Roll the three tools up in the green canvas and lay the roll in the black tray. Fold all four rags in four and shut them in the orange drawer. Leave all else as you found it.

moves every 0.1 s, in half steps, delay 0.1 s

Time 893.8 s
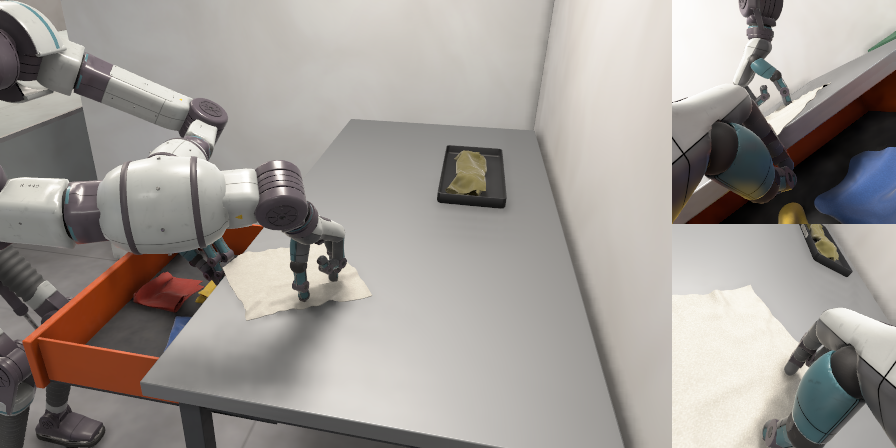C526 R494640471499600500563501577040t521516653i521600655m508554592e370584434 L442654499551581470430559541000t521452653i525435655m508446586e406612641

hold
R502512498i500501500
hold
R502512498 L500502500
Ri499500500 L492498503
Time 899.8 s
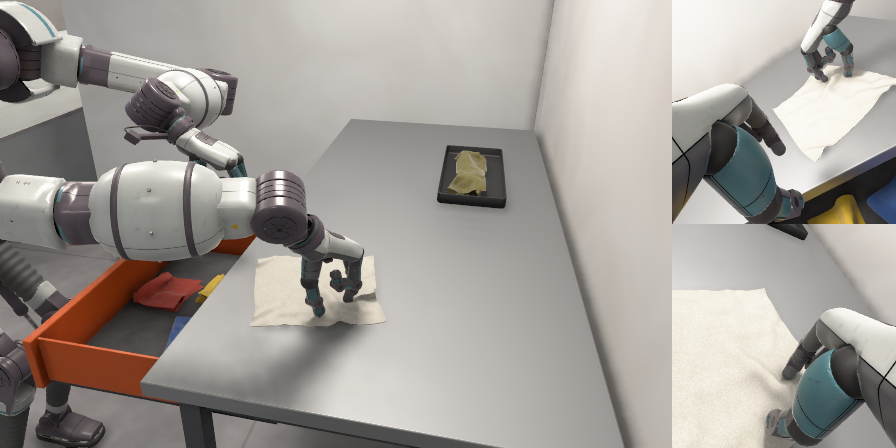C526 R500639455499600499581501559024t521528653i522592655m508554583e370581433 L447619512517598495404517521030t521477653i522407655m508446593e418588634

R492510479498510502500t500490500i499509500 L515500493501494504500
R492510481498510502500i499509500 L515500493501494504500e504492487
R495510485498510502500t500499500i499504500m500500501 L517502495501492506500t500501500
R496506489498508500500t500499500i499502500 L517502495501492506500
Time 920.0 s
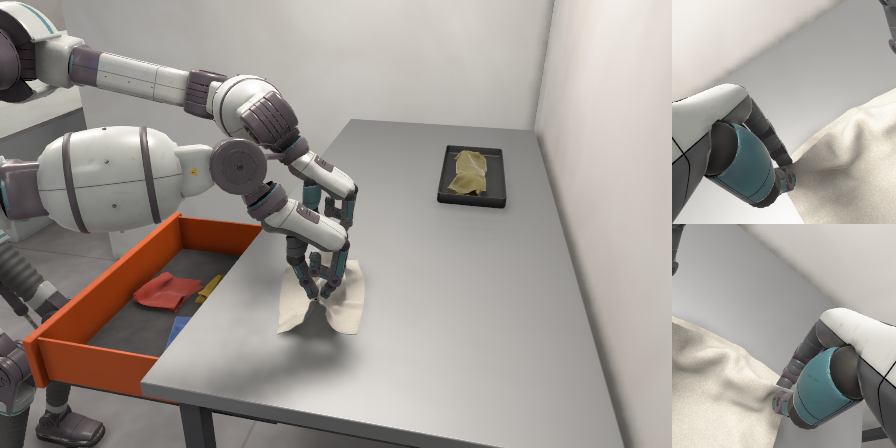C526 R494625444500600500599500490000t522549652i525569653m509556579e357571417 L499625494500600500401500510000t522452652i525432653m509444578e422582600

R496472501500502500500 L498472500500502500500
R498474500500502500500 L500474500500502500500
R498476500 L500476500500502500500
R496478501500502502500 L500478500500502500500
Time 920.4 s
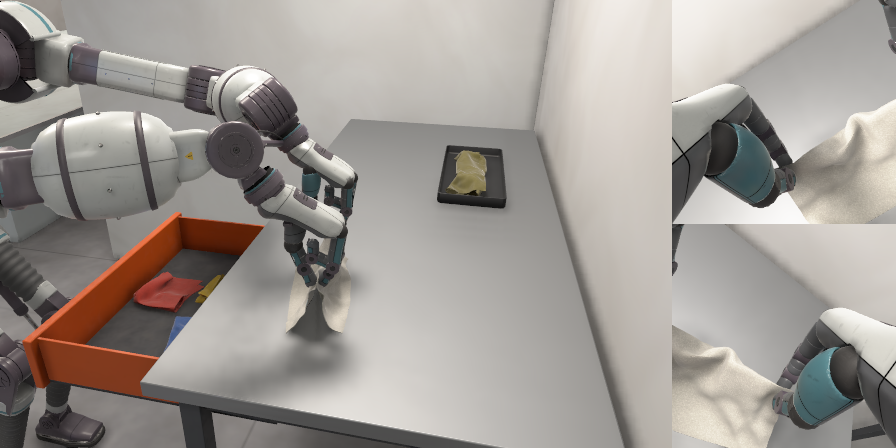C526 R494619444500600500599500488000t522549652i525569653m509556579e357568416 L499620494500600500401500512000t522452652i525432653m509444578e422579600

R496478501 L500478500
R496478503498502500500 L500478502500502500500e503484504
R496478501 L500478502e503482504
R494480501500504500500 L500480502500502500500
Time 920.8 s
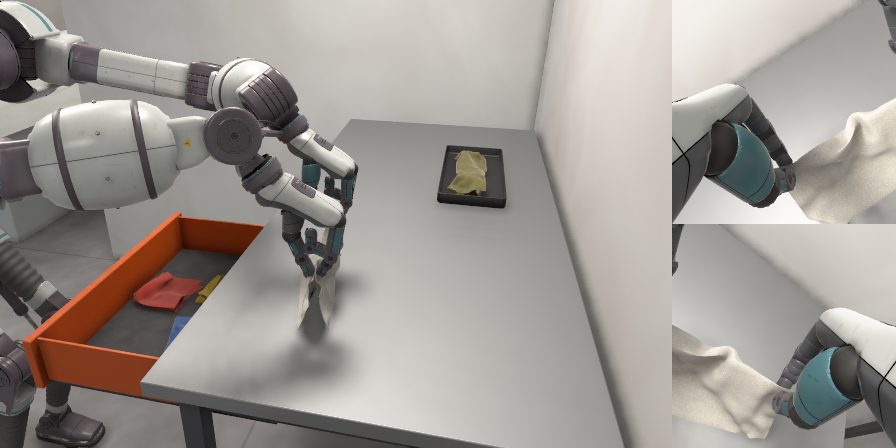C526 R493615444500600499599500487000t522549652i525569653m509556579e357566416 L499615494500600500401500513000t522452652i525432653m509444578e423577601

R494482501 L498482500500504500500
R496484501500504500500 L500484500500504500500
R496482501500504500500 L500484500500504500500
R494484501500504500500 L500484500500504502500
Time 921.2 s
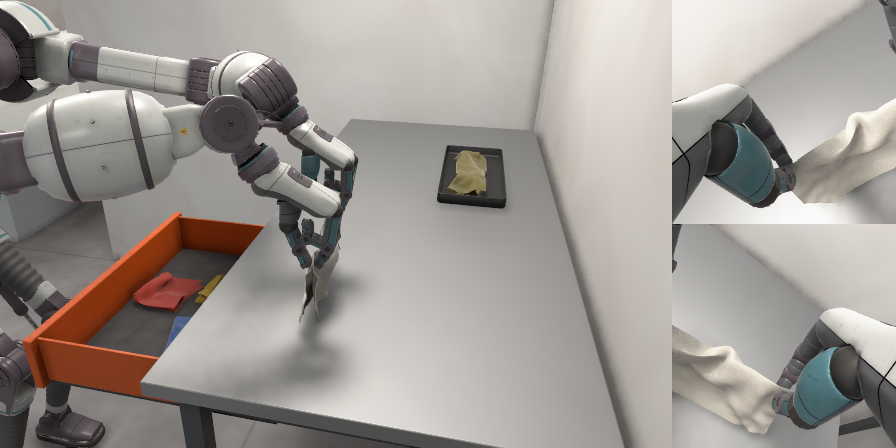C526 R492611444500600500599500484000t522549652i525569653m509556579e356564415 L499611494500600500401500515000t522452652i525432653m509444578e423575602

R492484501 L500482500500504500500
R492484499500504500500 L500484500500504500500
R492484499 L498486502500504500500
R492486501500504502500 L500486502500504500500
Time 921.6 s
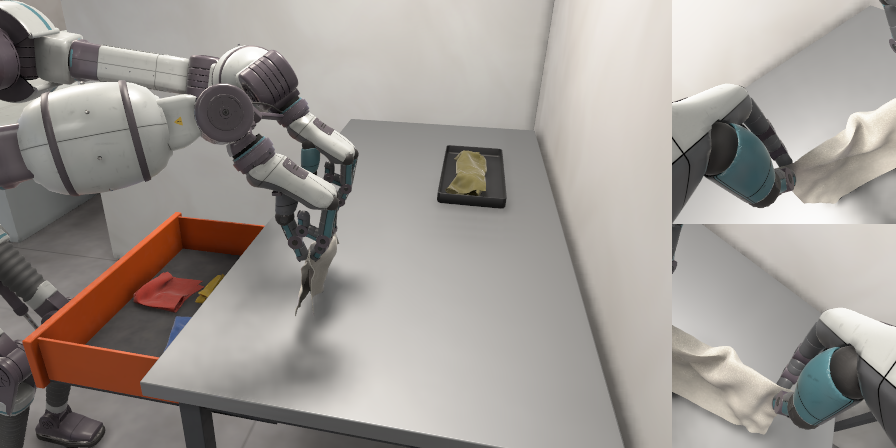C526 R490607444500600500598500482000t522549652i525569653m509556579e355562415 L499608494500600500402500518000t522452652i525432653m509444578e423573602

R492488503500504502500 L500486500500504500500
R494488503500504500500 L500488500500504500500
R494488501500504500500 L498490500
L500494500500502500500
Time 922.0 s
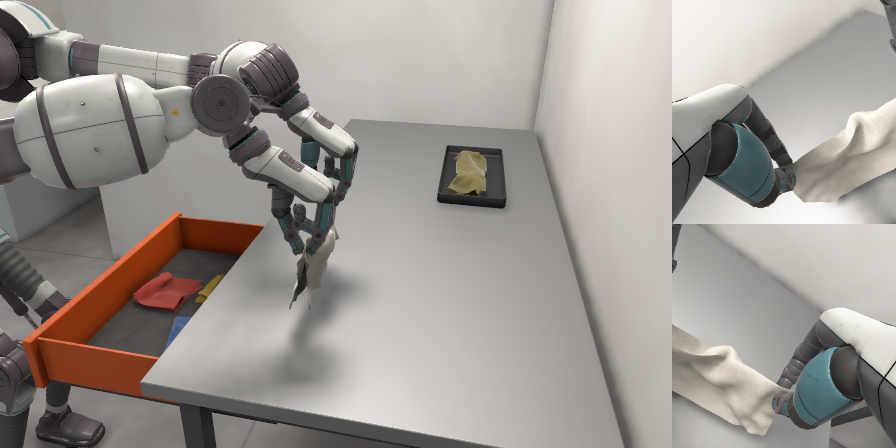C526 R489605445500600500598500479000t522549652i525569653m509556579e354561414 L499606495500600500402500521000t522452652i525432653m509444578e423572602

R498498500 L500496500
hold
hold
hold
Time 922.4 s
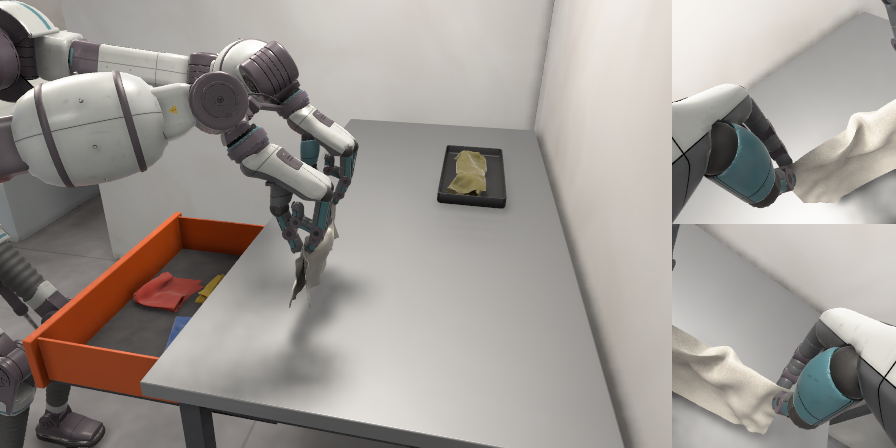C526 R488604445499600500598501478000t522549652i525569653m509556579e354561414 L499605495500600500402500522000t522452652i525432653m509444578e423572603

hold
hold
hold
hold
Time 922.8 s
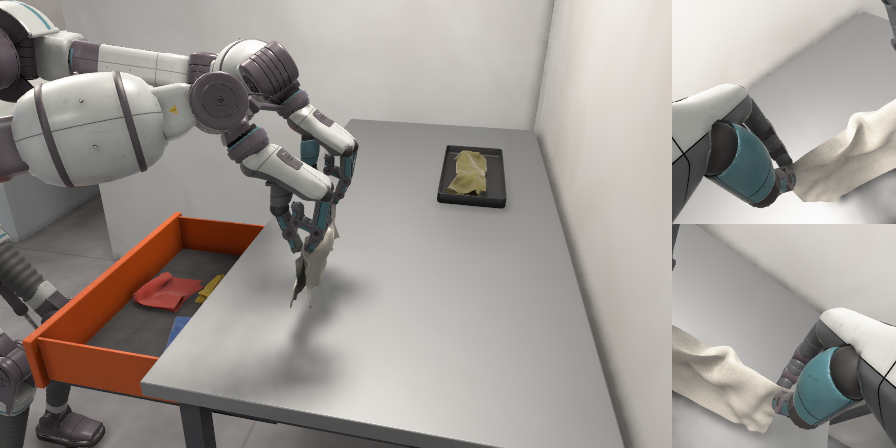C526 R488604445499600500598501478000t522549652i525569653m509556579e354561414 L499605495500600500402500522000t522452652i525432653m509444578e423572603

hold
hold
hold
hold
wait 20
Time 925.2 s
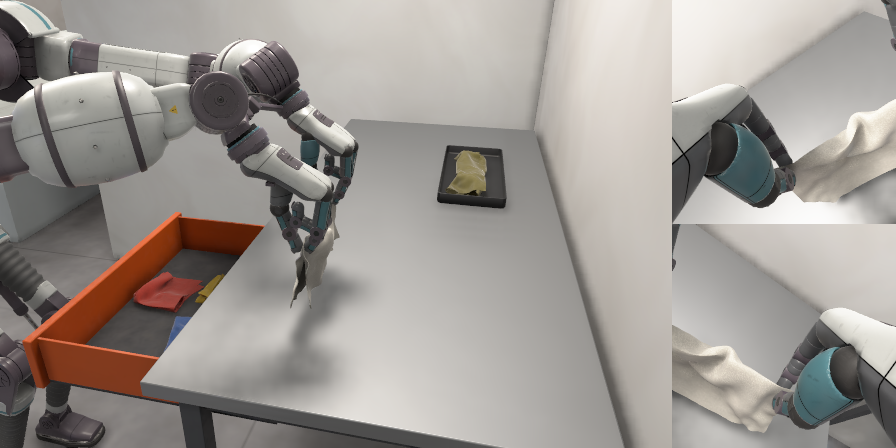C526 R488604445499600500598501478000t522549652i525569653m509556579e354561414 L499605495500600500402500522000t522452652i525432653m509444578e423572603

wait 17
R498506500500500498500 L498508500500500498500
R494514501499500494500e488502490 L494516501499500496500
R492522501499500494500 L492522501499500494500
R490520502499500494500 L490520502497500494500
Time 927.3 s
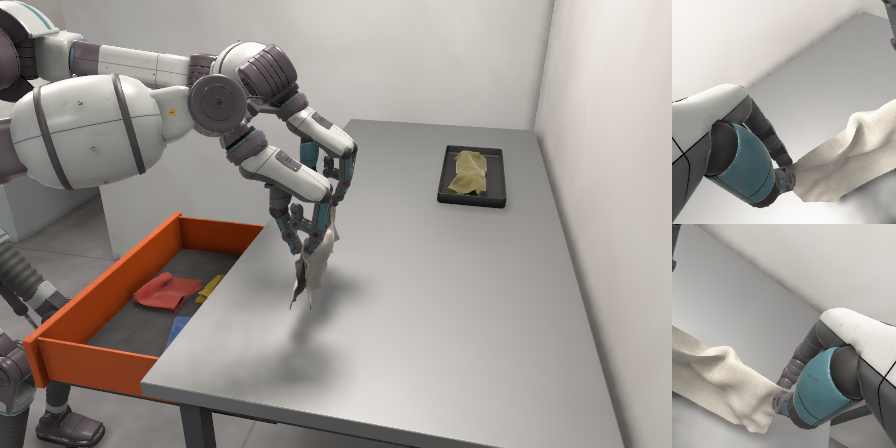C526 R488606445501600500598499478000t522549652i525569653m509556579e353561413 L499607495501600500402501522000t522452652i525432653m509444578e423573603

R488522502499500494500 L491522504497500494500
R488522502499500494500 L489522504499500494500e499512518
R489522504499500494500 L488522502499500494500e499508516
R486524503499500494500 L486522503499500494500
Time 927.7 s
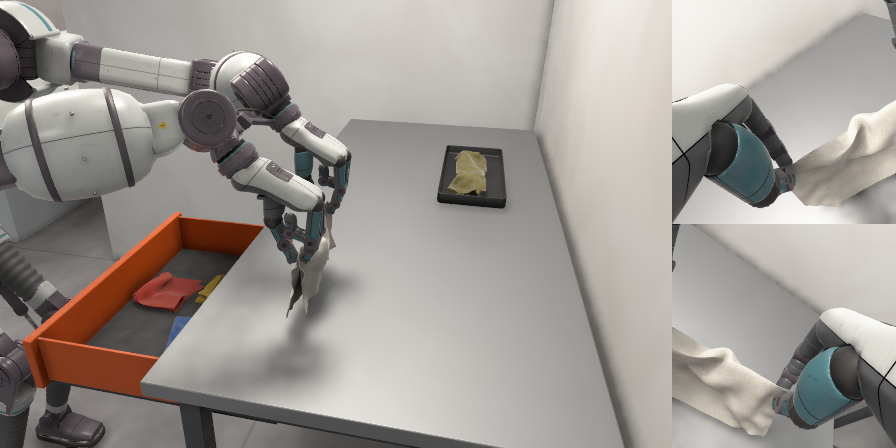C526 R486610446505600499597494478000t521549652i525569653m509556579e350564410 L497611495506600499403506521000t522452652i525432653m509444578e423576607

R484522503498500490500 L484522503498500490500
R480526504497500486500 L480526504497500486500
R476526504497500484500 L474528505495500485500
R472526505497500484500 L473526507495500485500
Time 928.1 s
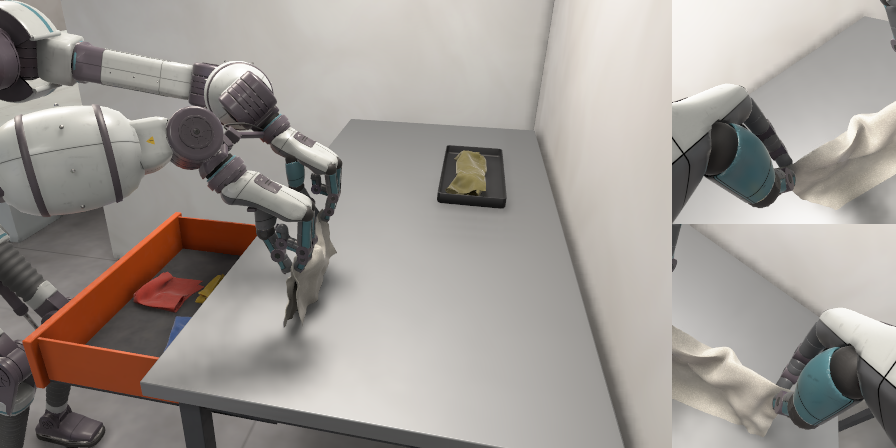C526 R483615446512599497597487478000t521549652i525569653m509556579e345567407 L494615496513599497403513521000t522452651i525432653m509444578e422580611

R471528507497500484500 L471526507497500484500
R469528506497500484500 L469528506497500484500
R469528506497500484500i503482493e460520481 L469528508497500484500
R469528506497500484500e460518483 L469528508497500484500e493522526
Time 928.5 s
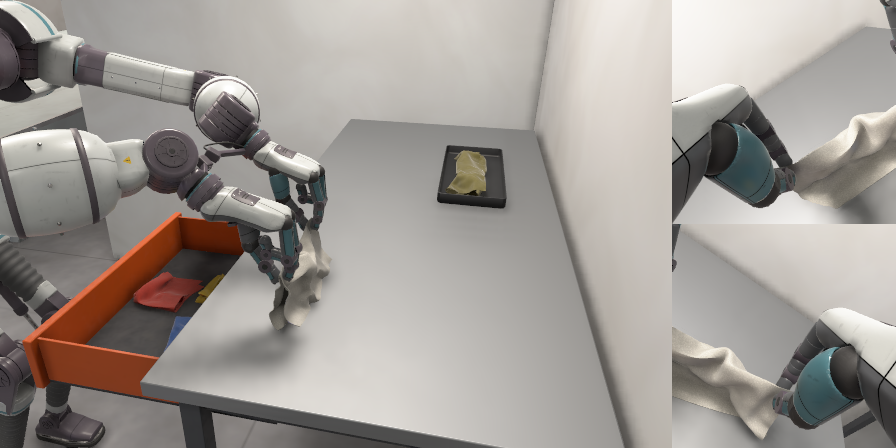C526 R478620447524597495595476479000t521549652i525569653m509556579e336572403 L488621497525597495405525521000t522452651i525432653m509444578e420586617

R469526508497500484500 L470526505497500484500e494520521
R471524507497500482500 L471526507497500484500e491524520
R470526505497500482500 L473526507495500485500e489528520
R473524507496500480500 L472522505495500483500e489526518
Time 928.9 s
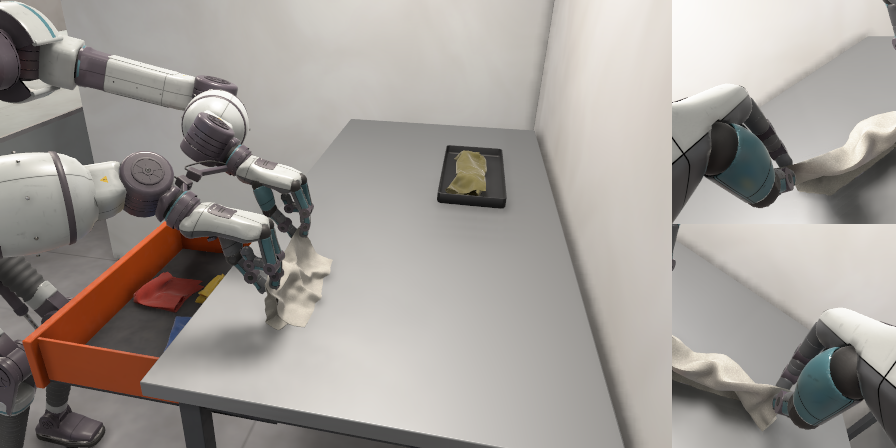C526 R472625448535593492591464479000t521549652i525569653m509556579e328577400 L482626498536593492409536520000t522452651i525432653m509444578e419591622

R472524505494500481500 L472524505496500480500
R475522507494500481500 L473522507496500478500
R474520505496500478500 L475522507496500478500
R474522505496500478500 L474522505496500480500
